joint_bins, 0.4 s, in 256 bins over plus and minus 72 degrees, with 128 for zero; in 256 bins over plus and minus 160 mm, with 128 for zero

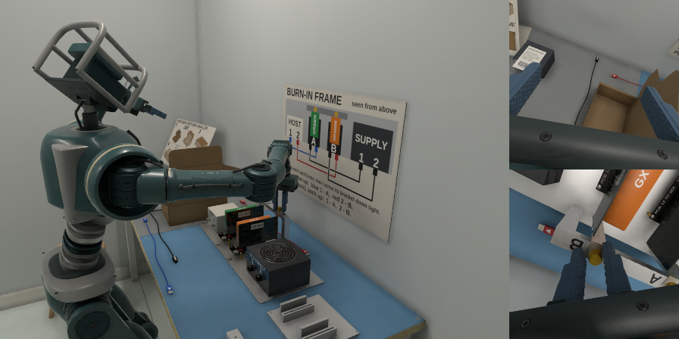R joints 86 27 -84 71 -95 93 -167, 564 -163 158, -1 -1 -100, -50 86 -1, 20. L joints 4 72 53 136 -101 95 33, 365 394 429, 86 2 -51, 3 -100 1, 110. Torso joints 421. Base. Camera -177 -1036 669, 56 77 -31, 81 -59 0

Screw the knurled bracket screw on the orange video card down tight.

128 128 128 127 128 128 127 46 128 128 128 128 128 128 128 255 128 128 128 128
